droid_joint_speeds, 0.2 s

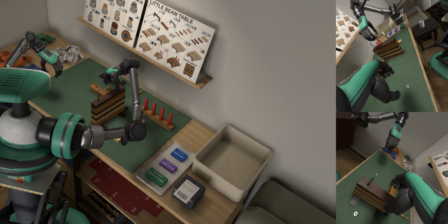R joints 70 54 -23 98 96 -99 -25, 495 -256 1087, 1 3 -100, 46 89 3, 53, tips 15 13 124, 21 80 126, 4 81 125, -13 81 121, -27 83 109. L joints 76 21 -28 83 85 -110 -43, 524 91 1054, 0 0 -100, 9 100 0, 52, tips 15 -13 124, 21 -80 126, 4 -80 125, -12 -81 122, -28 -83 110. Torso joints 211. Base. Camera -882 -643 2232, 74 4 -67, 17 -98 14

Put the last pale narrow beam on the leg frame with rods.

[-0.94, 0.54, 0.37, 0.27, 0.17, 0.38, -0.42, 0.44, 0.000, 0.000, 0.000, 0.000, 0.000, 0.000, 0.000, 0.000, 0.000, 0.000, 0.000, 0.000, 0.000, 0.000, 0.000, -0.01, 0.02, 0.02, -0.02, 0.01, 0.00, -0.04, 0.46, 0.000, 0.000, 0.000, 0.000, 0.000, 0.000, 0.000, 0.000, 0.000, 0.000, 0.000, 0.000, 0.000, 0.000, 0.000, 0.000, -0.003, -0.006, -0.01]
